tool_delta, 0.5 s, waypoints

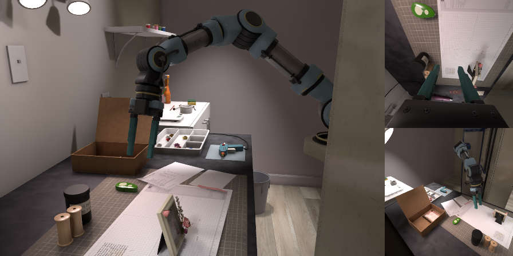R -137 259 739, -14 95 -28, 95 5 -30, 46. Camera 1192, 0 25 97, 100 0 0

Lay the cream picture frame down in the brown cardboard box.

R415603534462489507500
